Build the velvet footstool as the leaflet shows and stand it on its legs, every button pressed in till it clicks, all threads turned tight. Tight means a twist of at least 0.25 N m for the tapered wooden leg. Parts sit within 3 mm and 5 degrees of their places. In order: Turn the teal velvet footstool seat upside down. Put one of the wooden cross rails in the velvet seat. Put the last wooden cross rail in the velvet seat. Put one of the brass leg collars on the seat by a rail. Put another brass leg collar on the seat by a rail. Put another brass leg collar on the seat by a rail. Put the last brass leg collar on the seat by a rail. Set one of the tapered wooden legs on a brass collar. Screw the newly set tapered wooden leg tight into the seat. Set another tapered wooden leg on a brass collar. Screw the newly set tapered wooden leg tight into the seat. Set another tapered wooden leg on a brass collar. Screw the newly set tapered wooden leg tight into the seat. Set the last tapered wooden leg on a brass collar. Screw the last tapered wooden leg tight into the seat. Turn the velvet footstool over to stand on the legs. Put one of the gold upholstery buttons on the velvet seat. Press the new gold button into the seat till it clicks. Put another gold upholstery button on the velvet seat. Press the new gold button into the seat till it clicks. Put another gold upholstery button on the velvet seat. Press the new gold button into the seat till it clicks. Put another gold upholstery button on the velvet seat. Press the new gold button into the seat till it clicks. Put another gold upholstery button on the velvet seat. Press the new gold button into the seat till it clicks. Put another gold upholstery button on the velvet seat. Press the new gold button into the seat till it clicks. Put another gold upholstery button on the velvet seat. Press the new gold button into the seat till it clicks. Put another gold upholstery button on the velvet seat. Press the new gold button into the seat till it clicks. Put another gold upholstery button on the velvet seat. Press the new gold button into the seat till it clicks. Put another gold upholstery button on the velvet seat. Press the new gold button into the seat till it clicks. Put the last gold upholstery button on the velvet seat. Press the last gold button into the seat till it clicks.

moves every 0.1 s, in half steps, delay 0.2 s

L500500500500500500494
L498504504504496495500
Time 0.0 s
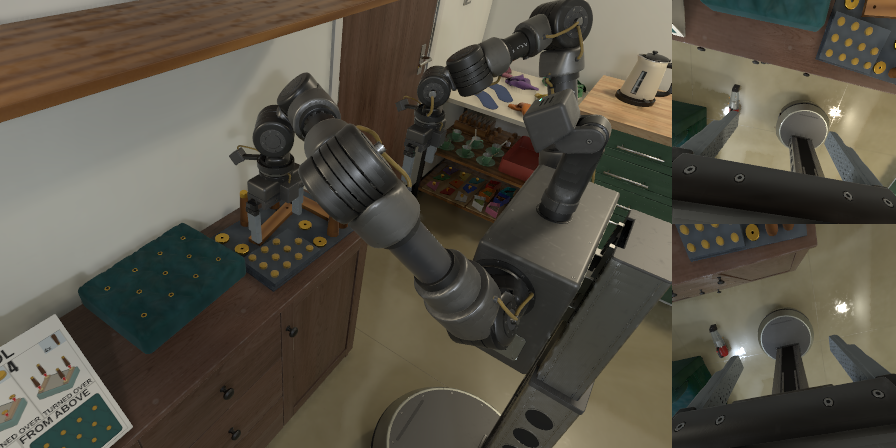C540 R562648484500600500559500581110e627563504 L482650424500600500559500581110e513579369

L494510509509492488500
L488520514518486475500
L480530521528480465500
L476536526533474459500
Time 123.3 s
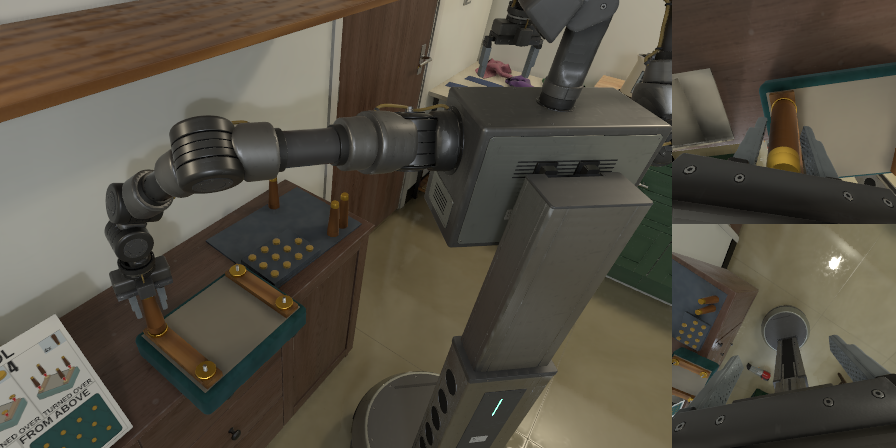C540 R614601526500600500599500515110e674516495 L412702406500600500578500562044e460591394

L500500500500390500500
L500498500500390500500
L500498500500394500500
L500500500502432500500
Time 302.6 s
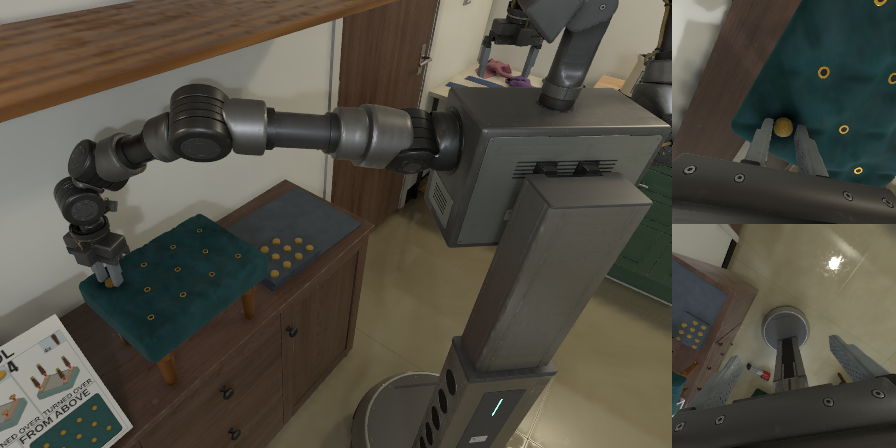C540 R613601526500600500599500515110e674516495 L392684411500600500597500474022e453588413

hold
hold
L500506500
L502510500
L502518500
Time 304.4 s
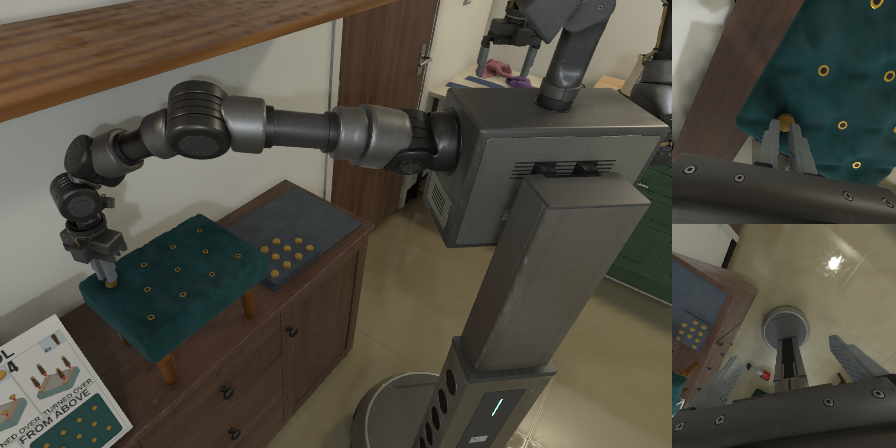C540 R613601526500600500599500515110e674516495 L391681411500600500597500474013e454585413

L575480517500488500500
L597492524500484500500
L609498528500482500500
L614500533500482500500
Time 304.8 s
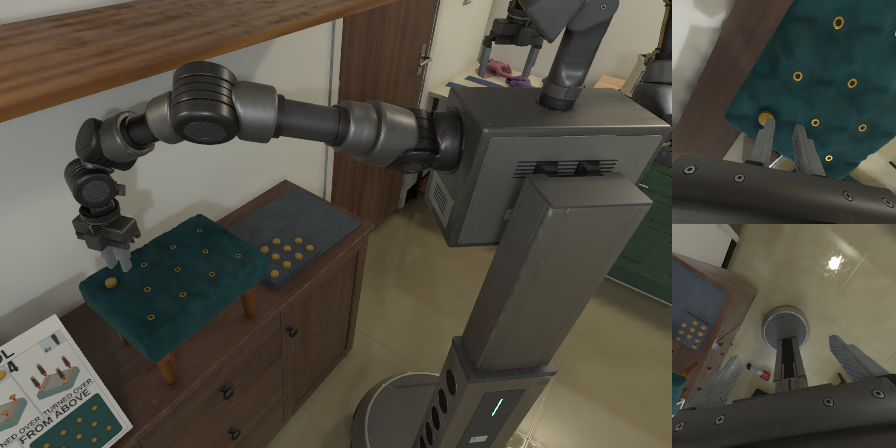C540 R614601526500600500599500515110e674516495 L401675413500600500598500480032e459575406

L613500540500482498500
L608502548500480498500
L603502553502480498500
L598504562502480498500
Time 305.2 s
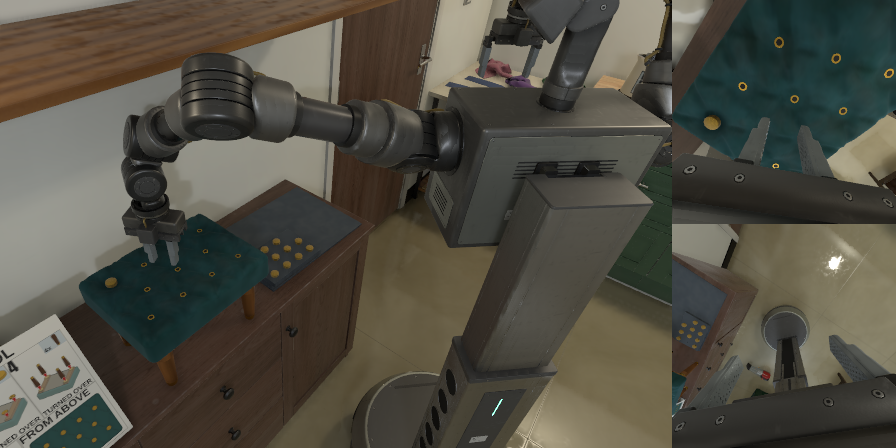C540 R614601526500600500599500515110e674516495 L423675420499600500600501492037e467567394

L595504569500480498500
L589502578500480500500
L584502584500480500500
L574504590500482498500
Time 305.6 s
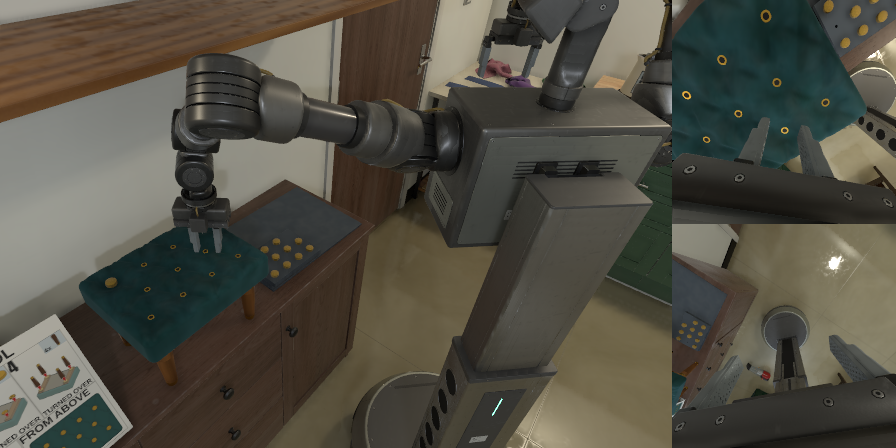C540 R613601526500600500599500515110e674516495 L444675432500600500600500506037e469566391

L568508591500482498500
L557524584502482498500
L548544574502486500500
L535572557500490500500
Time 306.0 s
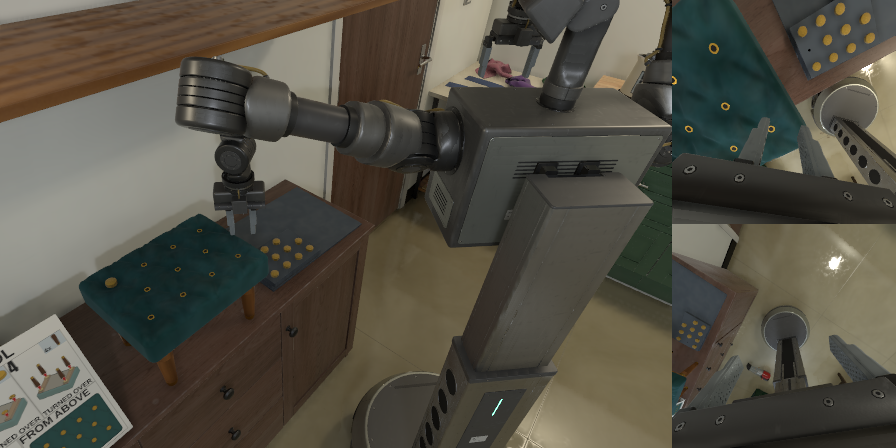C540 R614601526500600500599500515110e674516495 L459676450499600499598501519037e462571400

L527596544500492500500
L520608535500492500500
L517612532500494500500
L517610530502494500500
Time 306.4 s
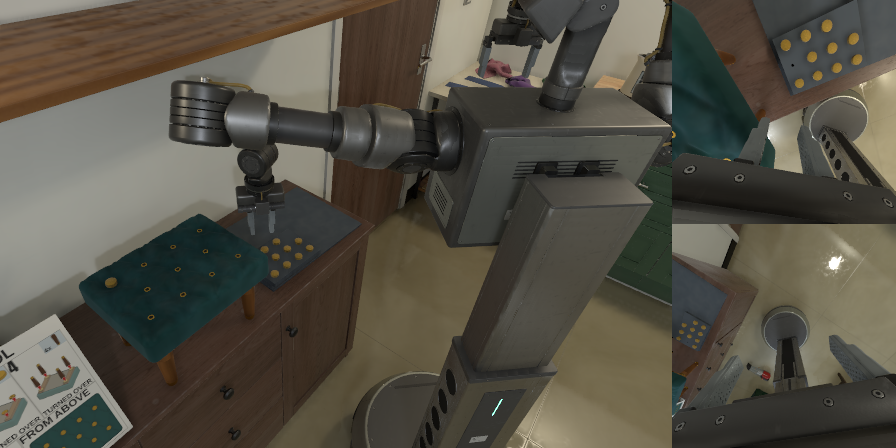C540 R614601526500600500599500515110e674516495 L467689462500600500596501528037e454586414

L517610530
L514608526500496500500
L511604523500496500500
L508586513
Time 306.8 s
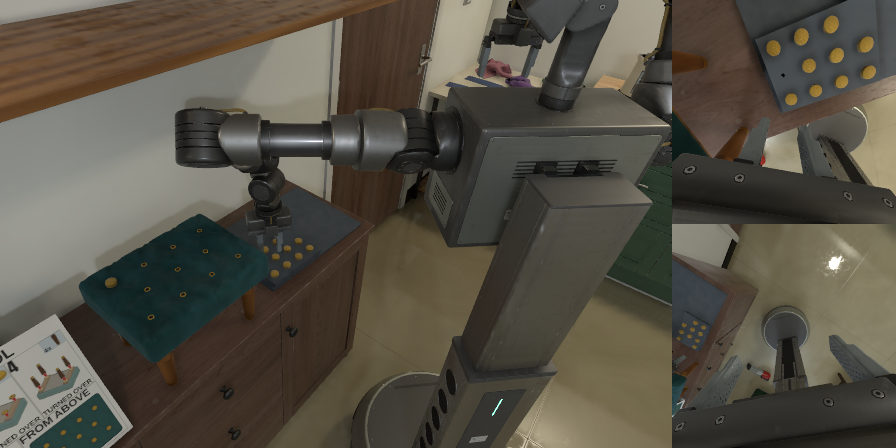C540 R613601526500600500599500515110e674516495 L471712469500600500595500532037e450604426

L505560505
L500528500
L500508498
hold
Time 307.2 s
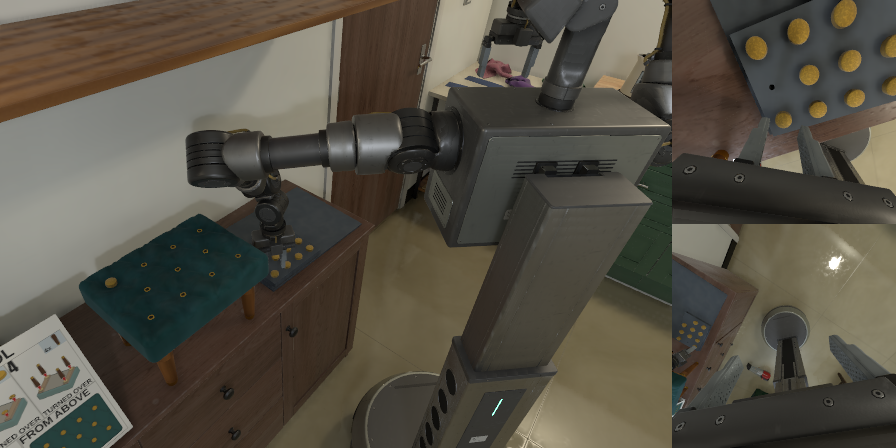C540 R613601526500600500599500515110e674516495 L472730472500600500594500533037e450618433

hold
hold
hold
hold
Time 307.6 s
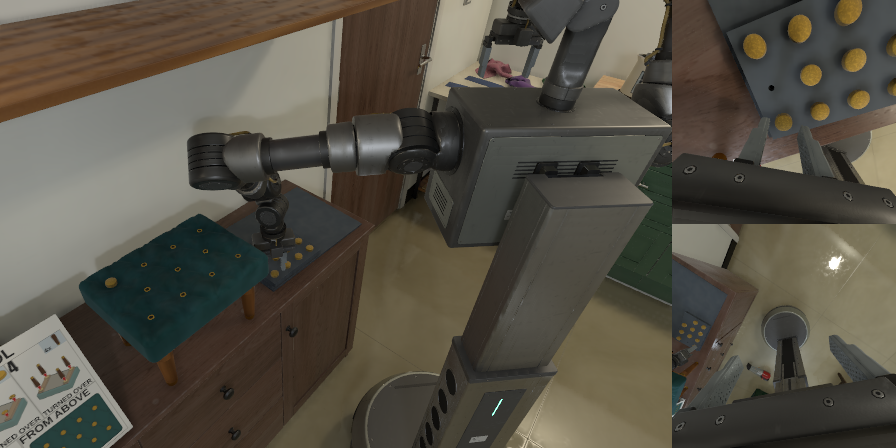C540 R614601526500600500599500515110e674516495 L472731472500600500594500533037e451619433

hold
L500498502
hold
hold
hold
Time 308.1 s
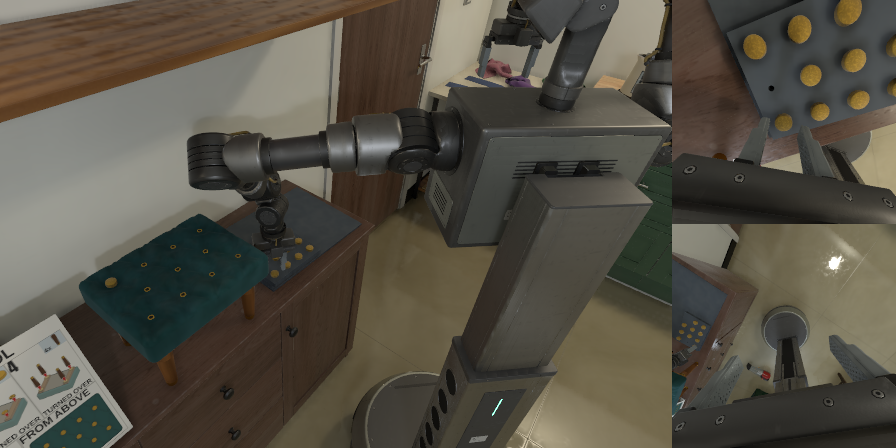C540 R614601526500600500599500515110e674516495 L472731472500600500594500533037e451619433

L502510498
L502520498
L502524498
L500522498
L500514498
